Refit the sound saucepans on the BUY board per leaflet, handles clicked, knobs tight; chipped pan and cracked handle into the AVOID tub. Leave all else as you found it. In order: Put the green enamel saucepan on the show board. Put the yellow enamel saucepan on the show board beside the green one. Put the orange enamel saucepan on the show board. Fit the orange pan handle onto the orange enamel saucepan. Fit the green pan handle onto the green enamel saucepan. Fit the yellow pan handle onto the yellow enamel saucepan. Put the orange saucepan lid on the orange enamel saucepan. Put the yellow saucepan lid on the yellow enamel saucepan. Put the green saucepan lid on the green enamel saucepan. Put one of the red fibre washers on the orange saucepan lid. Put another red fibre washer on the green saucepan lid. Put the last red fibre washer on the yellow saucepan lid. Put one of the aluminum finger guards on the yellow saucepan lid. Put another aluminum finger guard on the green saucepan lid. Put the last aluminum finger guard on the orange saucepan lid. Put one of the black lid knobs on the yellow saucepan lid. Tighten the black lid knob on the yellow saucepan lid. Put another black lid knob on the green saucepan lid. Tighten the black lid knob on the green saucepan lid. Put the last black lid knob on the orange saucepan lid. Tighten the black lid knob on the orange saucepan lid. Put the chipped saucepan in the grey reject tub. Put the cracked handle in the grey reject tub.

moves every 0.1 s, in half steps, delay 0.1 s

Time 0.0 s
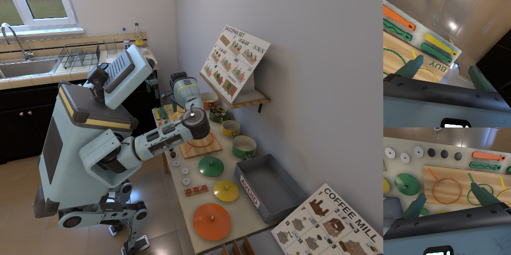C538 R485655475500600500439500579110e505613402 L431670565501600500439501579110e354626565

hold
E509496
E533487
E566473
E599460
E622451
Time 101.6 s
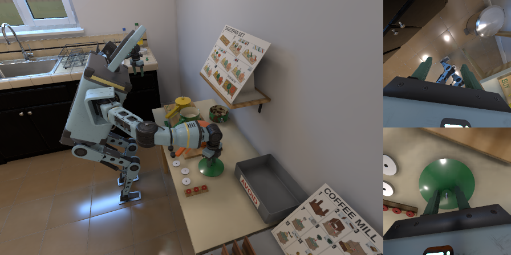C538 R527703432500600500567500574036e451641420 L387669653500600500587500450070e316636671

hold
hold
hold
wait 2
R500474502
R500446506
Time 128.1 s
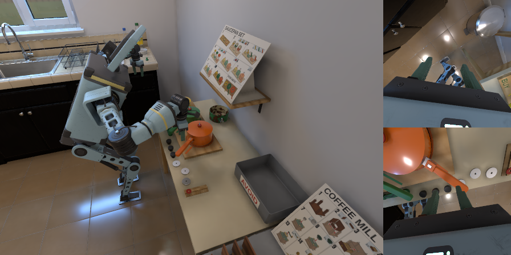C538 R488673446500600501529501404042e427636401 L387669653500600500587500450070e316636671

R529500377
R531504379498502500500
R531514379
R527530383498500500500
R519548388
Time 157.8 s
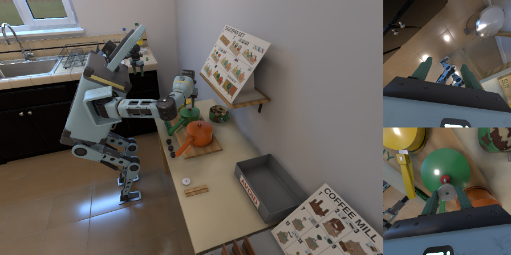C538 R496674532500600500598500479042e470632460 L387669653500600500587500450070e315636671

R502502510
R502502510
R504502510
R504502512
R502502512
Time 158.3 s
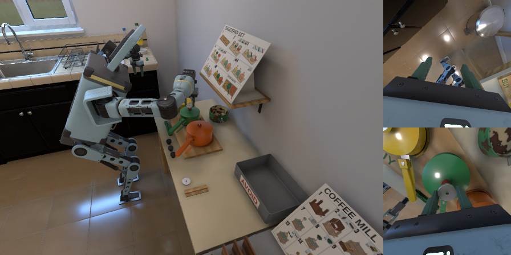C538 R496674535500600500598500479042e470632463 L387669653500600500587500450070e315636671

R502502510
R502504508
R502504506
R500504502
R498506498
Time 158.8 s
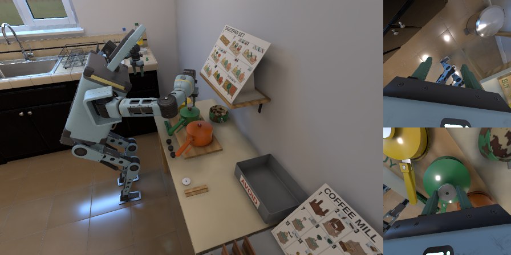C538 R497675537500600500598500479042e470633465 L387669653500600500587500450070e315636671

R498506496
R500508498
R500510500
R500510500
R500510500
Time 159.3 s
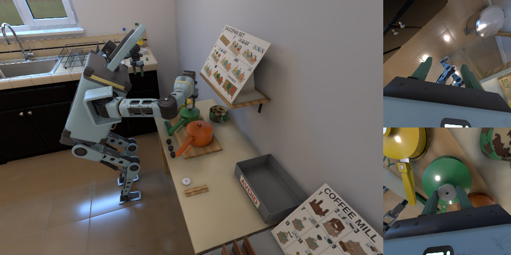C538 R497678537500600500598500479042e470634465 L387669653500600500587500450070e315636671

R500512500
R500510500
R500506500
hold
hold
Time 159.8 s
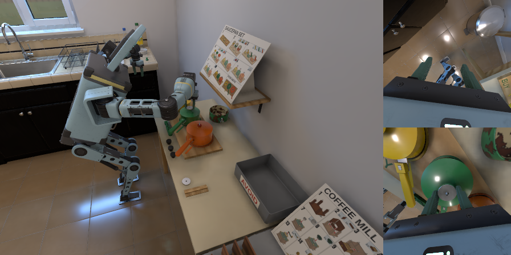C538 R496680537500600500598500479042e470635464 L387669653500600500587500450070e315636671

hold
R500500500500500500511
hold
hold
hold
R500490500
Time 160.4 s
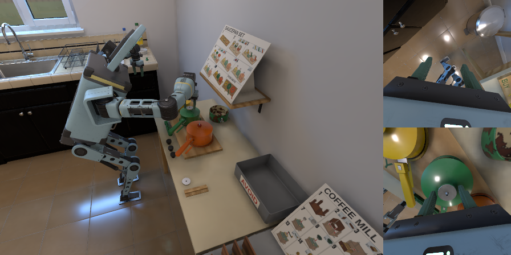C538 R496680537500600500598500479053e470635464 L387669653500600500587500450070e315636671

R500468500
R501458478
R500474434e490486440
R499494398500500500506e481496407
R497506384e473506399
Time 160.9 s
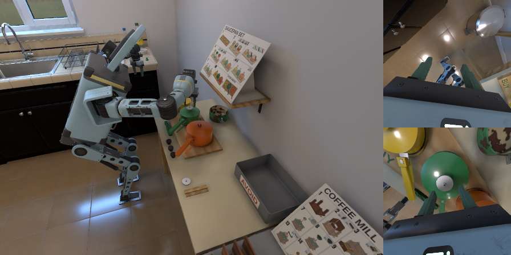C538 R496673524500600500598500479056e468632453 L387669653500600500587500450070e316636671

R497510382e465510399
R497514382e457510401
R497514382
R497514380
R497514380
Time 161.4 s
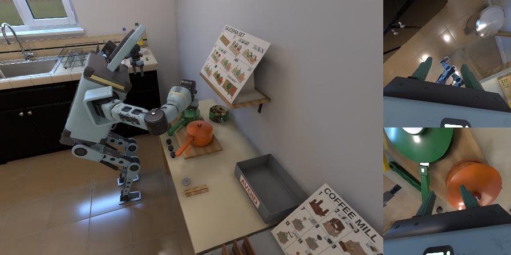C538 R496677491501600500598500480059e455635426 L387669653500600500587500450070e315636671

R497512382
R497514382498500502500
R497514382
R497512382
R497512382
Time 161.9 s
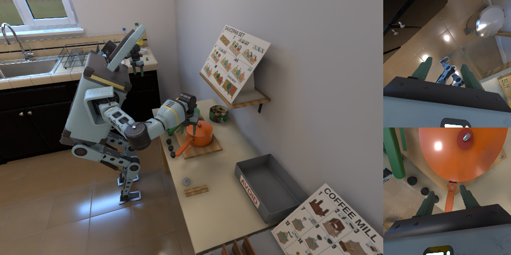C538 R495680461500600500598500480059e437637408 L387669653500600500587500450070e315636671

R497514382
R497518382
R497522382
R497530386
R499540390
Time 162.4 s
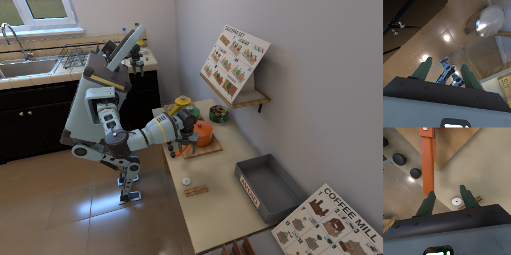C538 R494685429500600500598500480059e422638399 L387669653500600500587500450070e315636671

R497550398
R496552416
R499546448
R501534476
R500516492
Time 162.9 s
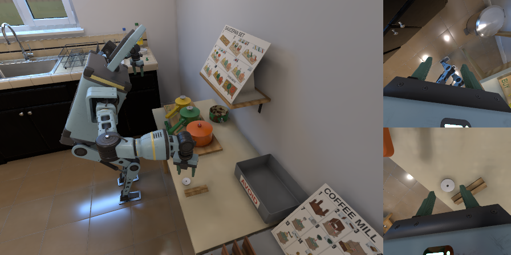C538 R494698407500600500598500480059e417638397 L387669653500600500587500450070e315636671

R500504498
hold
hold
hold
R498520502500500500494
R498542502
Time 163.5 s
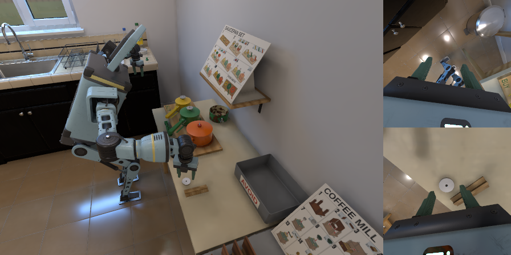C538 R493701407500600500598500479059e417638397 L387669653500600500587500450070e315636671

R500546502
R500538500
R500522500
hold
R500500502
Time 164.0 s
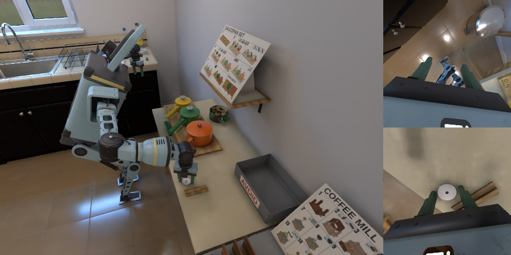C538 R493709407500600500598500479053e418639397 L387669653500600500587500450070e315636671

R500500502500500500460
R500500500500500500460
R500500500500500500460
R500500500500500500460
hold
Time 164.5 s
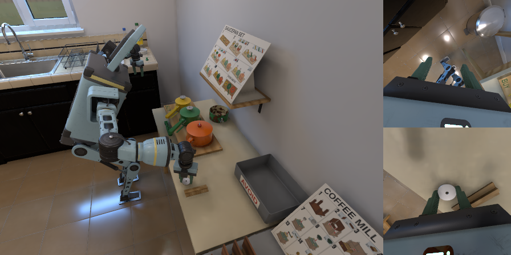C538 R493709407500600500598500479040e418639397 L387669653500600500587500450070e315636671

hold
R500476502
R504452512
R511442546
R520444583
R525448603
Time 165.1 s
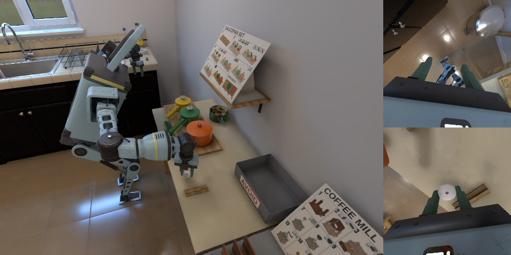C538 R496698417500600500598500479040e421638398 L387669653500600500587500450070e315636671

R525450607
R525450607
R525452609
R525452609e567494544
R525452609
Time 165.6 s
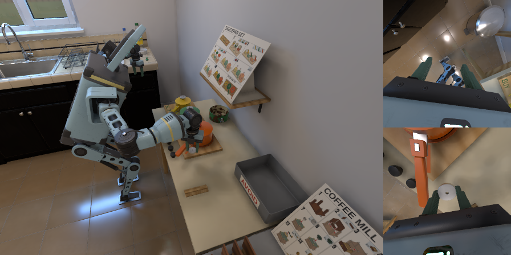C538 R502684447500600500598500479040e437639407 L387669653500600500587500450070e316636671

R525450609
R523452609
R523452605
R523456599
R518480573
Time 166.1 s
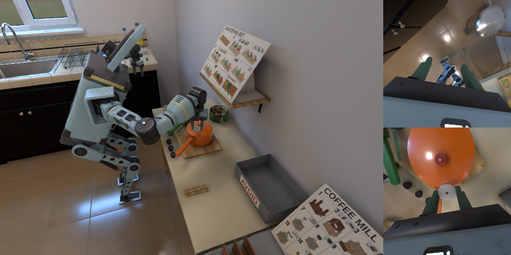C538 R510670478500600500598500480040e455637425 L387669653500600500587500450070e316636671

R511500544
R503508520
hold
R500502500
hold
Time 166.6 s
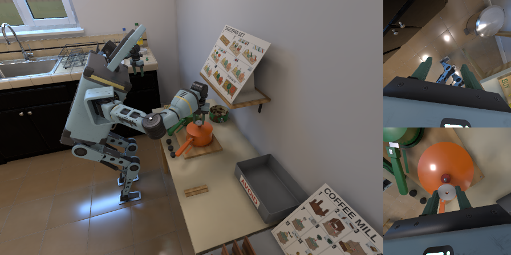C538 R510671482500600500598500480040e458637429 L387669653500600500587500450070e315636671

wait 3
R500502502
R502502506
R504502510
R504502512
R502502512
R502502510
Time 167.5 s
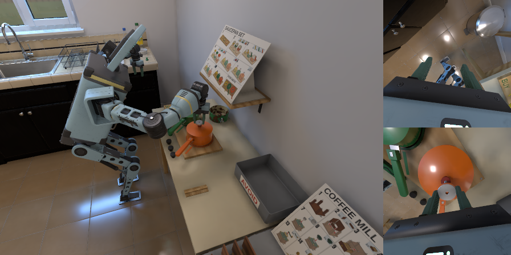C538 R511672484500600500598500480040e459637431 L387669653500600500587500450070e315636671

R504502510
R504502510
R504504510e502494504
R502504512
R502502508
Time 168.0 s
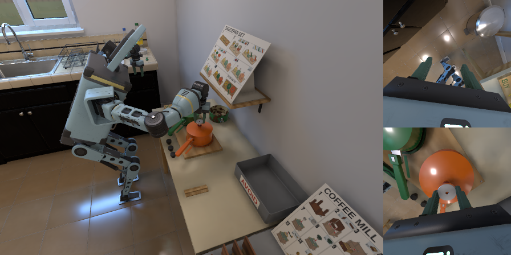C538 R512673487500600500598500480040e460636433 L387669653500600500587500450070e316636671

R500504502
R500506498
R498504496
R498506498
R500510500
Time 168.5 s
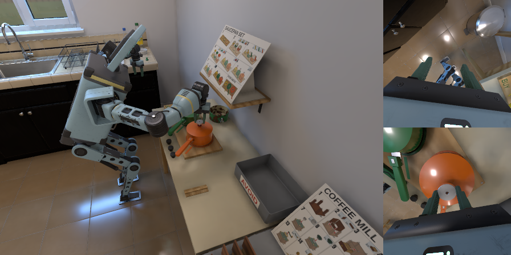C538 R512674487500600500598500480040e460637433 L387669653500600500587500450070e316636671

R500512500
R500510500
R500510500
R500510500
R500508500
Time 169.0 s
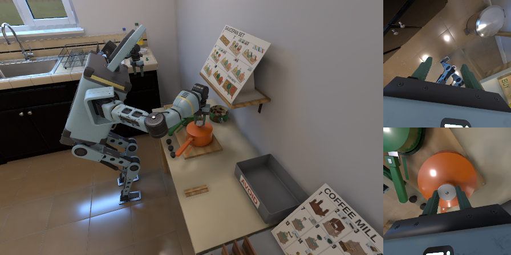C538 R512677487500600500598500480040e460638433 L387669653500600500587500450070e316636671

hold
hold
R500500500500500498514
hold
hold
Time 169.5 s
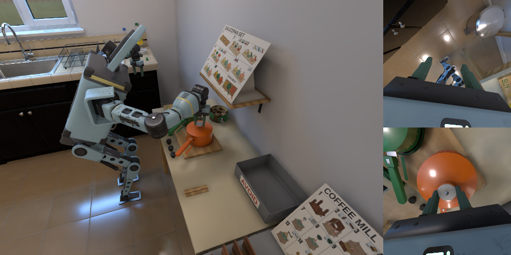C538 R512678487500600500598500480050e460638432 L387669653500600500587500450070e316636671

hold
hold
R498484500
R496458500
R466460487502496500500
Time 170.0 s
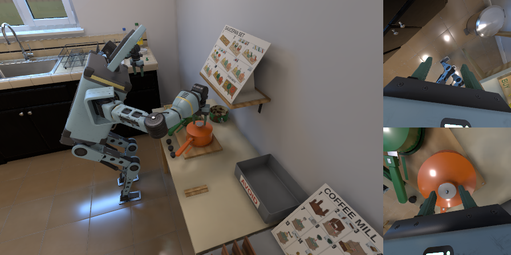C538 R511673487501600500598499480054e460637432 L387669653500600500587500450070e316636671

R421490470502492502491
R391516455500492502500
R383526453500490500500
R385538457500490500500
R391552459500490502500
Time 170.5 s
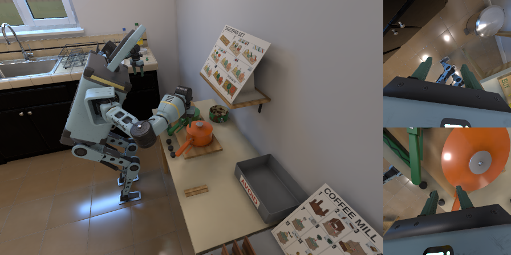C538 R485677477501600500599499488045e444639413 L387669653500600500587500450070e316636671

R401570461500488502500
R413586466500488502500
R437582476502492502500
R462564487502494502500
R482538493
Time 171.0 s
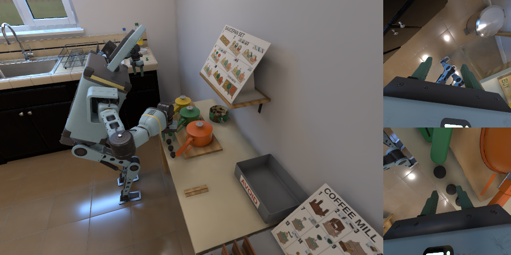C538 R464698469500600501600500497045e427641401 L387669653500600500587500450070e315636671

R494516498
hold
hold
hold
R502510514
R501520530498500500500
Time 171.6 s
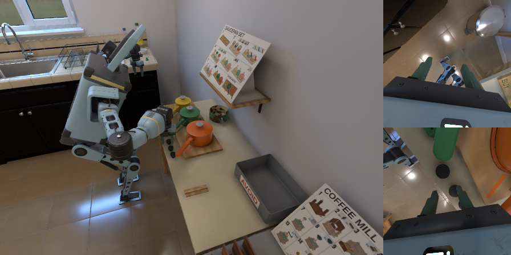C538 R464700470500600501600500497045e427641401 L387669653500600500587500450070e316636671

R501526538e539510523
R499526540
R501520534
R499516524
R500508512
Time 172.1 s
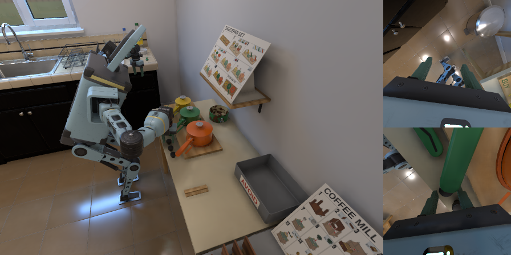C538 R464706479500600500600500497045e437644407 L387669653500600500587500450070e316636671

R500502504
hold
R500500500500500500460
R500500500500500500460
R500500500500500500462
hold
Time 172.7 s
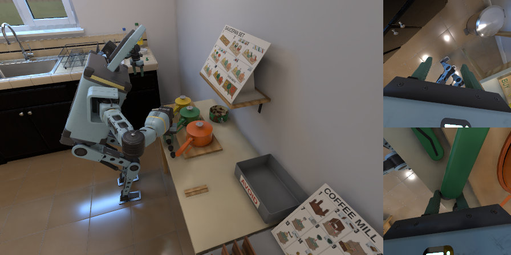C538 R464706480500600500600500497032e437645408 L387669653500600500587500450070e316636671

hold
hold
R500476500
R502446500
R502414502
R502392508500496500500
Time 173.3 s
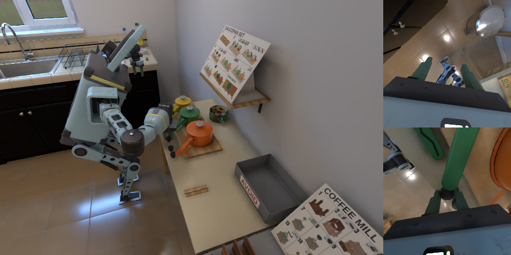C538 R464695480500600500600500497032e437642407 L387669653500600500587500450070e316636671

R505392524500466500500
R509404542498436502500
R516432574498420502500e574482568
R523462605500418500500e585486592
R525482619500420500500e585494610
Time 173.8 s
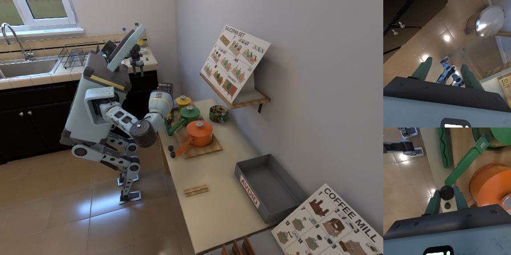C538 R468673496500600500586500551032e453637422 L387669653500600500587500450070e316636671

R525492623500422500500e573496612
R525494623502422500500e557476610
R525496621502420500500e545474609
R525496621502418498500
R527496621500418498500
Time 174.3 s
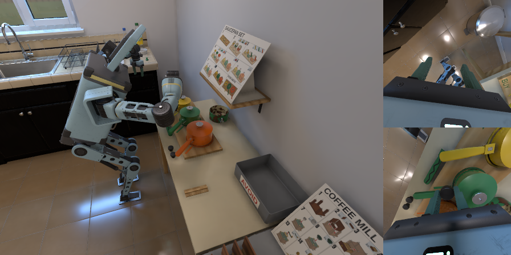C538 R475671533500600500518500598032e468633454 L387669653500600500587500450070e316636671

R527496621500418498500
R525496621502418500500
R527496621502418500500
R527496621502418498500
R527498619502420498500
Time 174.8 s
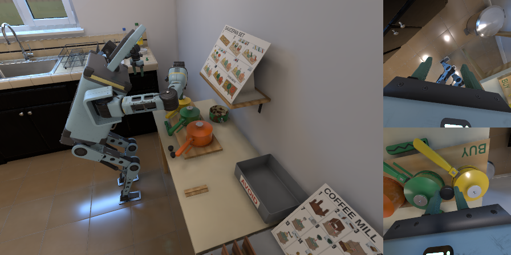C538 R481669563499600500450500586032e470631488 L387669653500600500587500450070e316636671

R525500609502426498500
R518508579500446498500
R513516544500468498500
R509514518502486498500
R506508504502496498500
